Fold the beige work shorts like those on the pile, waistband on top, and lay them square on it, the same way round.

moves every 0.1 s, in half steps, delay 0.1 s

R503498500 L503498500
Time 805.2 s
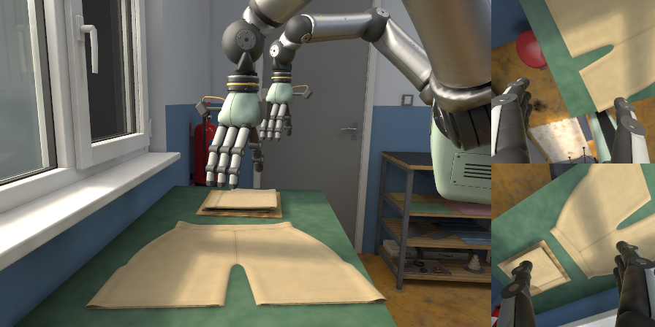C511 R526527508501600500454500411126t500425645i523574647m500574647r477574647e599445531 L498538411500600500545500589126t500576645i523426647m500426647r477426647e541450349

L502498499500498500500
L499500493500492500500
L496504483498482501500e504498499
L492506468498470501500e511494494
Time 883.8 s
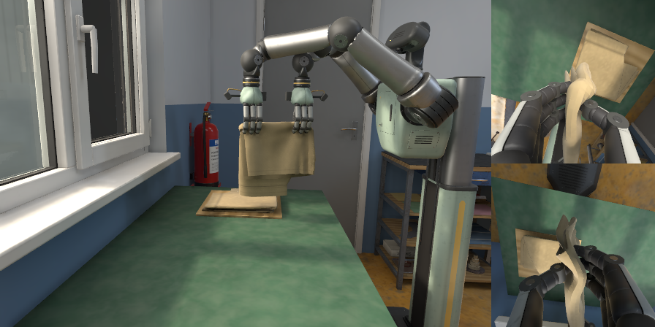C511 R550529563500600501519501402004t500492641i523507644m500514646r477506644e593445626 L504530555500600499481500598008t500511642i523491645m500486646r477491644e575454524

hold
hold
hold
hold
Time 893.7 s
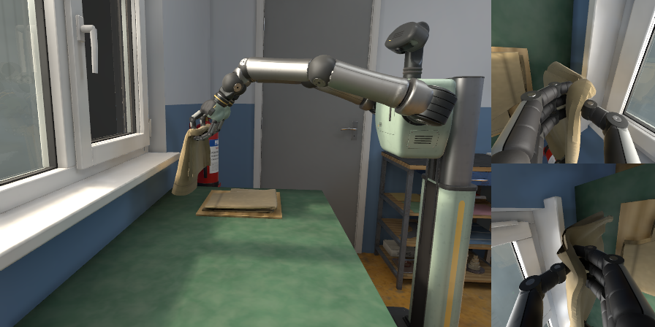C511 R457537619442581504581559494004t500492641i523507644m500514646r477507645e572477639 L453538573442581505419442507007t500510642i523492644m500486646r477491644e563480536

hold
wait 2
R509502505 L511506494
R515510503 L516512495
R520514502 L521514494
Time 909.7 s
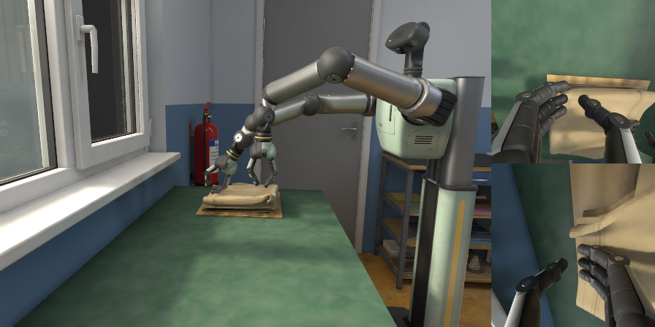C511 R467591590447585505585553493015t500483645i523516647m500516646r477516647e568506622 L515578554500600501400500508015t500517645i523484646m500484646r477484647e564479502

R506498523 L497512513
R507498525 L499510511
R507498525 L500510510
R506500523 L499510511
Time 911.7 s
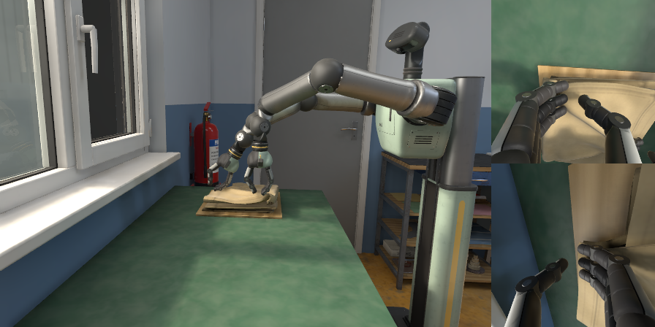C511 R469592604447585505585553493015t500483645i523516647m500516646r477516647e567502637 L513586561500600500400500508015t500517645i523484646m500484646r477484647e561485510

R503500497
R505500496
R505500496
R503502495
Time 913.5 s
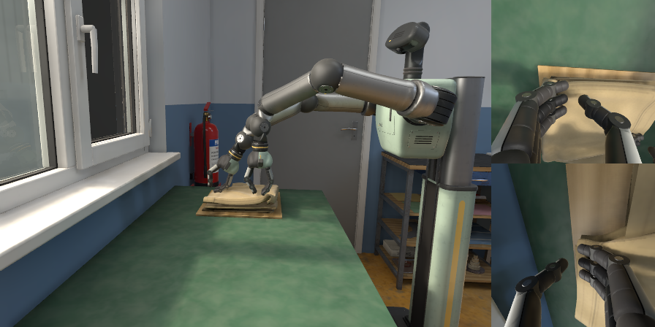C511 R469593601447585505585553493015t500483645i523516647m500516647r477515646e567504634 L513587561500600500400500508015t500517645i523484646m500484646r477484647e561485510

R503504500i500502500
hold
hold
R503504500r500503501
Rm500502500
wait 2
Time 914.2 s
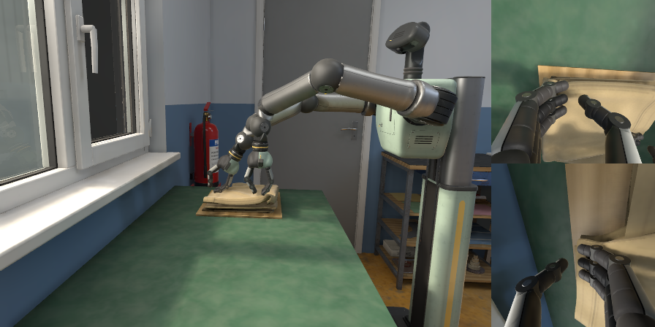C511 R469593601447585505585553493015t500483645i523516646m500515646r477515646e567504633 L513587561500600500400500508015t500517645i523484646m500484646r477484647e561485510

Ri500503501 L503502500
R504506502r500504501 L504506499e499500506
L507508499
R503504500m500503501 L508508501
L510508500
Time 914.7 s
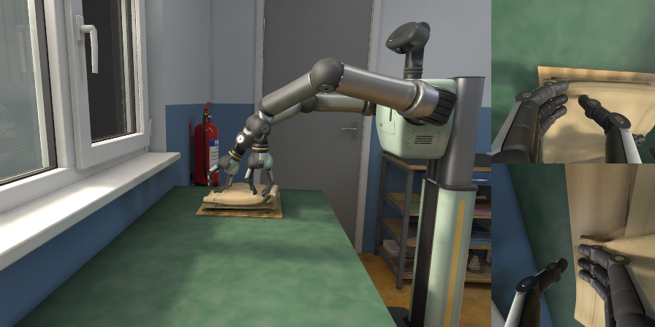C511 R469593601447585505585553493014t500483645i523516646m500515646r477515646e567504633 L514588561500600500400500508015t500517645i523484646m500484646r477484647e561485510

Ri500502501 L510506500
L510504500
Rr500505501 L512506498
Rm500503502 L513506500
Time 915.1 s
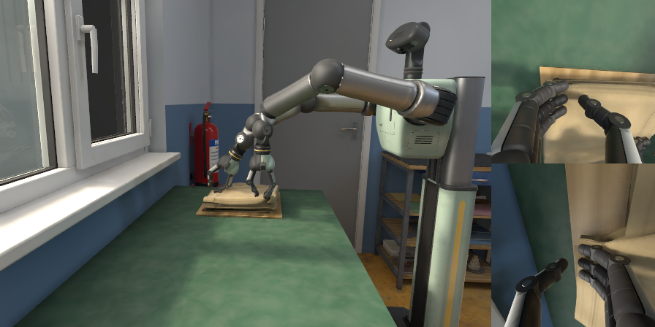C511 R469593601447585505585553493015t500483645i523516647m500515646r477515646e567504633 L516590561500600500400500508015t500517645i523484646m500484646r477484647e561486509

Ri500502501 L514504499
Rr500505502 L514504499
L517504499
Rm500503501 L517504499m500500501
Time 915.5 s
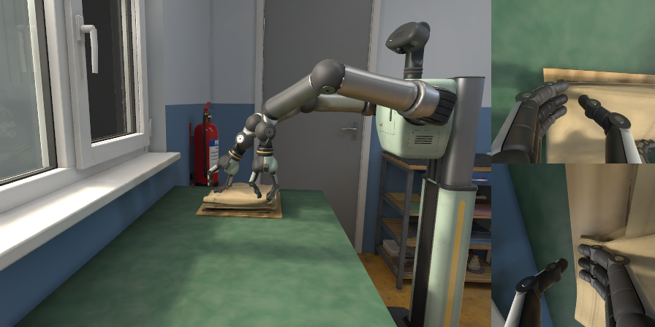C511 R469593601447585505585553493015t500483645i523516647m500516647r477516646e567504633 L519591561500600500400500508015t500517645i523484646m500484646r477484647e561486507

L517502499
L512500498
hold
Ri500501501 L503500500m500498501
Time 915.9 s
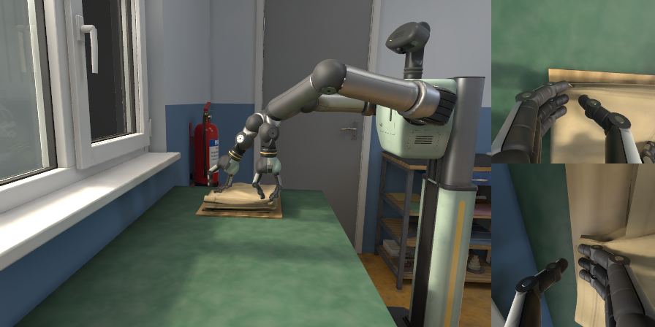C511 R469593601447585505585553493015t500483645i523516647m500516647r477516646e567504633 L521591560500600500400500508013t500517645i523484646m500486646r477484647e561486506

Lm500497501
hold
Ri500501500 Lm500496501
hold
L501500502m500496501
L501504502m500496501
Rm500503500 L503506500m500496501
L503506500
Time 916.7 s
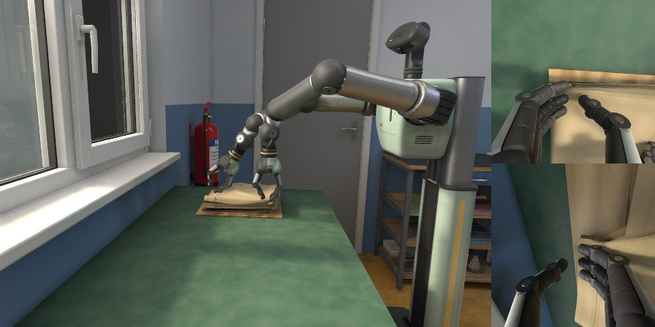C511 R469593601447585505585553493015t500483645i523516647m500516647r477516646e567504633 L521592560500600500400500508014t500517645i523484646m500485647r477484647e561487506

L503506500m500495501
R504506502i500501500r500505502
L502504499
hold
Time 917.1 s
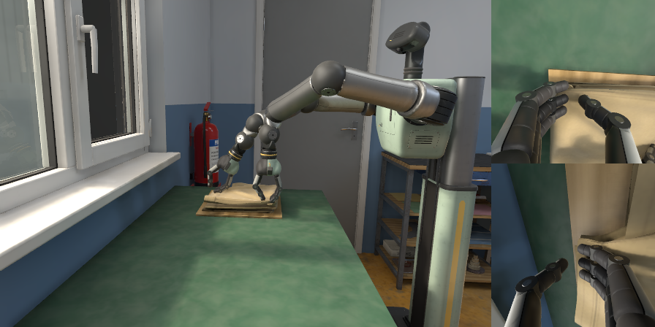C511 R469593601447585505585553493015t500483645i523516647m500516646r477516646e567504633 L521593560500600500400500508015t500517645i523484646m500485646r477484647e561487506

L501504502m500495501
Rm500504502 L501504502
L503504500
Lm500495502
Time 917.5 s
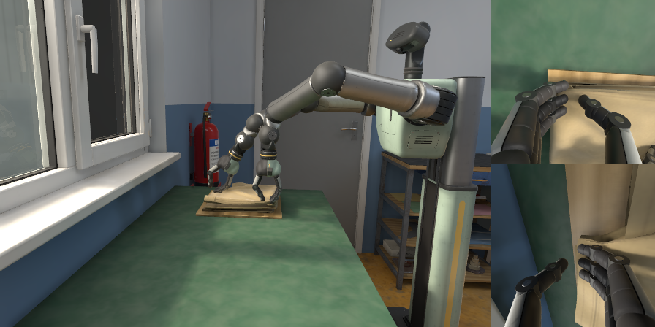C511 R469593601447585505585553493015t500483645i523516647m500516646r477516647e567504633 L521594560500600500400500508015t500517645i523484646m500485646r477484647e561488506

L503504500
L503506500m500494502r500501500
Ri500502500
Lm500494502
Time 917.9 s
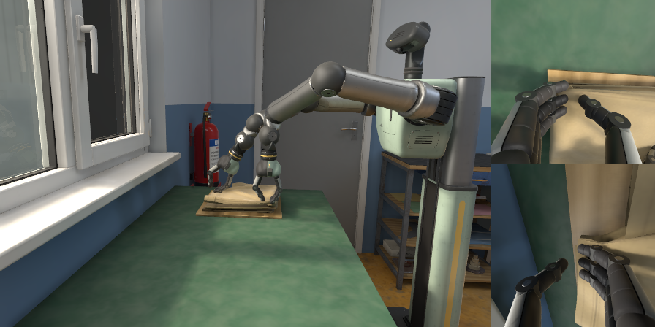C511 R469593601447585505584553493015t500483645i523516646m500516647r477516647e567504633 L521594560500600500400500508015t500517645i523484647m500485646r477484647e561488506

L502504499
Lt500501500i500501501
Lm500494503
L503504500
hold
R503502500t500496500i500505500m500507501r500509501 L503500500t500505500i500497500m500490502r500496500
R504492502500498500500t500493500i500509501m500512501r500514501 L503490500t500510499i500492499m500485501r500492500
R504480502t500490500i500514501m500517501r500519501e499502508 L503480500t500514500i500487499m500480501r500487500
R507468502t500488500i500517500m500520500r500521500 L504468499498500501500t500518499i500487499m500477500r500483500
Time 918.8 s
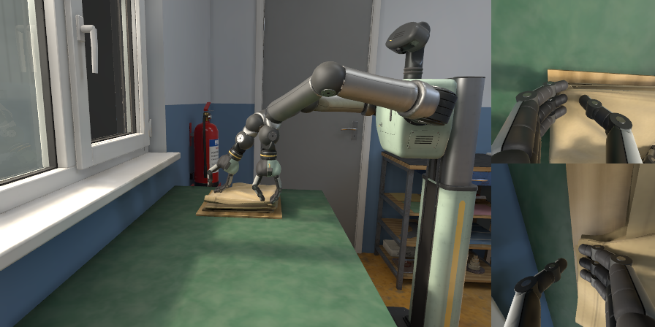C511 R469592601447585504585553494024t500479645i523521646m500521647r477522647e567503635 L521593560500600500400500508025t500522644i523480647m500478647r477480646e561487506

R508460504500500497500t500487500m500520499r500521499 L504460499500500503500t500513500i500488500m500478498
R508454504t500487500i500510500m500510499r500517498 L503456497500500503500t500510500i500489500m500488498r500489500
R512458506500500497500t500487500i500508500m500505499r500506499 L505460496500500503500t500509501i500489500m500496499r500491500
R516460507t500487500i500509500m500504500r500502500 L505464496501500504500t500510501i500489500m500499500r500490500
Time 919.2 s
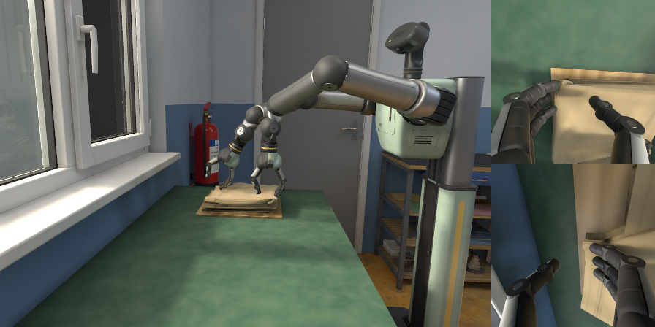C511 R470584601448586504585552494057t500466645i523536647m500540647r477544646e567498638 L521585560499600500400499508062t500536644i523466647m500457646r477465647e563482504

R523464510499500496500t500487500i500510500m500507500r500502500 L506466495501500504500t500512501i500488500m500496501r500489500
R531466513499500496500t500487500i500512500m500510500r500506500 L511466494501500504500t500512500i500488500m500492501r500488500
R539466517499500496500t500487500i500512500m500511500r500509500 L514468491499500506500t500513500i500488500m500490500r500488500
R545466520499500493500t500487500i500512500m500512500r500511500 L514468491499500506500t500513500i500488500m500489500r500488500
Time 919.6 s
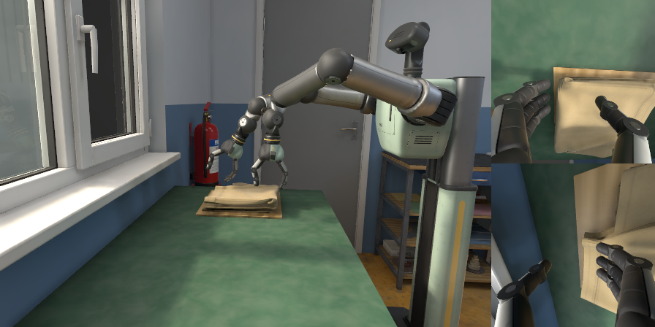C511 R475576603451587504587550494078t500452645i523547647m500548647r477548646e569491645 L522578558495600501400495508078t500548645i523453647m500452647r477452647e565478499

R550468524499502493500t500486500i500512500m500512500r500512500 L515468490499500506500t500513500i500488500m500488500r500488500
R554470523499500493500t500486500i500512500m500512500r500512500 L515470490499500506500t500513500i500488500m500488500r500488500
R557470523499500493500t500486499i500512499m500512499r500512500 L517472489499500506500t500514500i500488500m500488500r500488500
R559470525499500493500t500488500i500511500m500511500r500512500 L517472489501500504500t500512500i500489500m500489500r500489500
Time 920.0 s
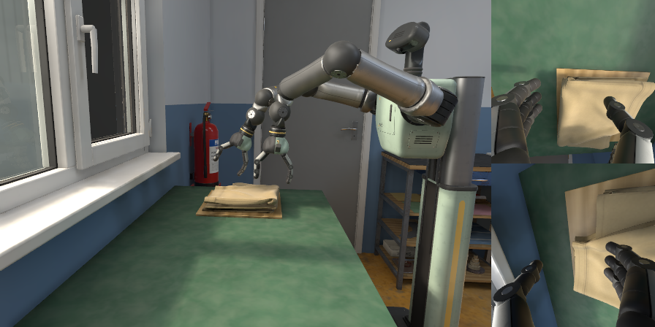C511 R486569608455589504589545494107t500437646i523562647m500562647r477562647e572484656 L525571556491600500401491508106t500562646i523438647m500438647r477438647e568474495

R560472523499500493500t500489499i500511500m500510500r500511500 L518474488501500504500t500512499i500491500m500491500r500491500e515482483
R560474523499500493500i500507500m500507500 L517474489501500507500i500493500m500494500r500494500
R557476523 L518476491
R554478523499500496500t500498500e520474531 L515478490501500504500
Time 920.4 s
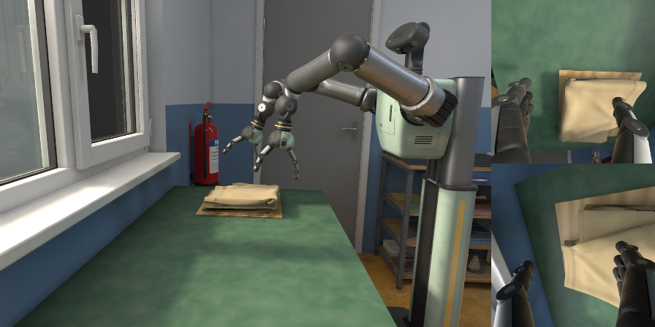C511 R499563613459591503591542493126t500426645i523574647m500574647r477574646e576479666 L528565554486599501401486508126t500575645i523426647m500427647r477427647e572470490

R552480520499500493500e520470525 L514480491501500504500
R549480517499500493500e518478522 L514480491499500506500
R549482517499500493500 L515480490
R548482518 L515482490500500503500
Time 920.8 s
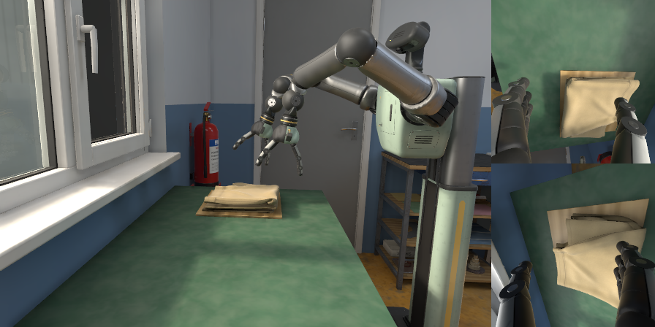C511 R510559617462592503592538493126t500424645i523574647m500574647r477575647e581473673 L531561552483598501402483508126t500576645i523426647m500426647r477426647e574468487

R548482518499502496500 L514482491501500504500
R548482518501500494500 L512482493501500504500
R548482515499500493500e521482519 L514482491500500503500
R548484515499500493500e522478518 L514482491500500503500e513484494
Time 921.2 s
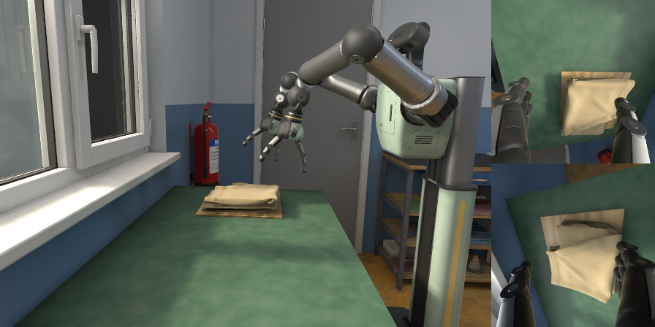C511 R520555621465594503593535493126t500424645i523574647m500574647r477574647e586470679 L534557550480598502402480508126t500576645i523426647m500426647r477426647e577466483

R548484515e524476517 L514484491500500503500e515478496
R549484517499500496500e527472517 L512484493501500504500e515480496
R549486517499500493500e528474516 L514486491e513484494
R548488515 L514486491500500503500e512490493
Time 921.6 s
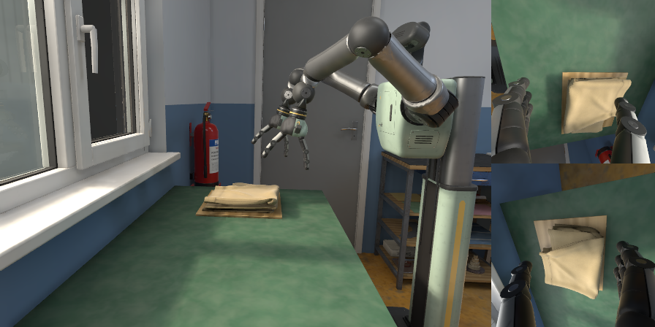C511 R530552625469595502595531493126t500424645i523574647m500574647r477574647e593464683 L536554548477597502403477507126t500576645i523426647m500426647r477426647e581461481

R548488515499500496500 L514488491500500503500
R548488515499500496500 L512488493500500503500
R548490515501500494500e522490518 L513488494500500503500
R548492515501500494500e527478511 L513488494500500503500
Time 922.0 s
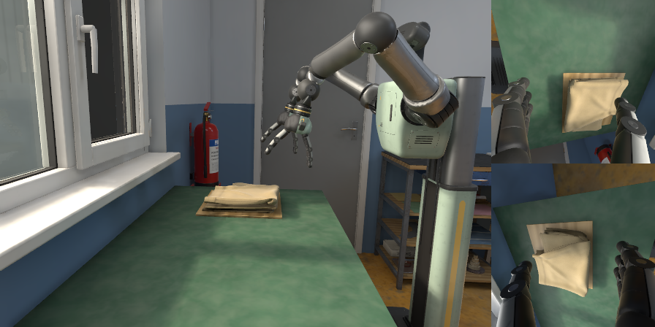C511 R540550628472596502596528493126t500424645i523574647m500574647r477574647e598463688 L538552546476597502403475508126t500576645i523426647m500426647r477426647e583460479

R537494511499500496500e525480508 L511492494500500503500
R519496505
R506498501
hold
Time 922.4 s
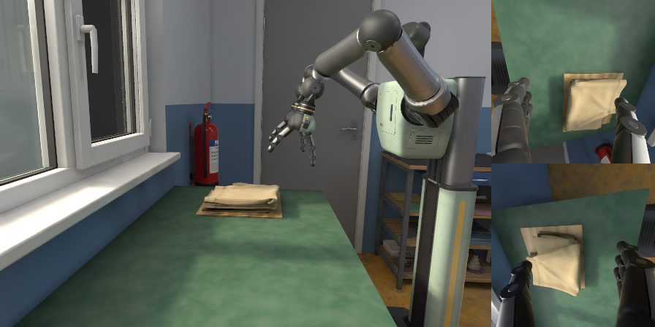C511 R547549630474597502596526493126t500424645i523574647m500574647r477574647e602460690 L540550546474597502404474508126t500576645i523426647m500426647r477426647e584460478

hold
hold
hold
hold
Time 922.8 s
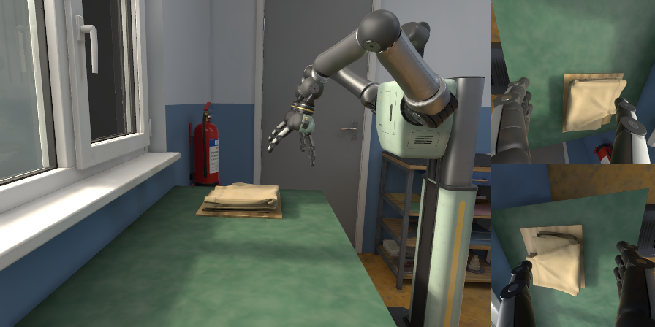C511 R546549630474597502596526493126t500424645i523574647m500574647r477574647e602460690 L540550546474597502404474508126t500576645i523426647m500426647r477426647e584460478

hold
L502498499
hold
hold
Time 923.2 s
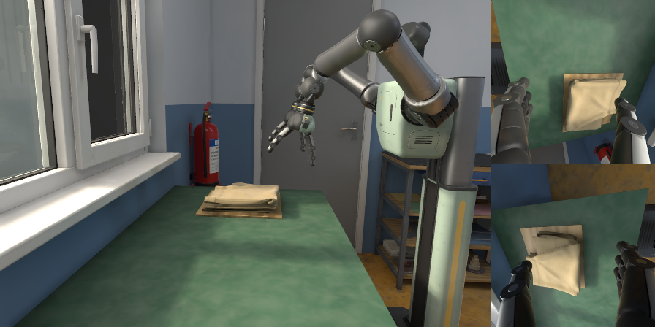C511 R546549630474597502596526493126t500424645i523574647m500574647r477574647e602460690 L540550546474597502404474508126t500576645i523426647m500426647r477426647e584460478

hold
hold
hold
hold
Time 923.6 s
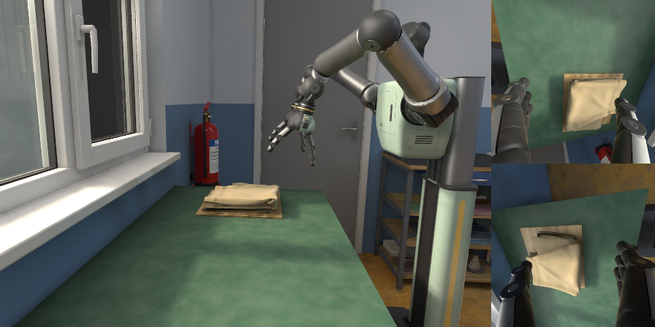C511 R546549630474597502596526493126t500424645i523574647m500574647r477574647e602460690 L540550545474597502404474508126t500576645i523426647m500426647r477426647e584460478

done
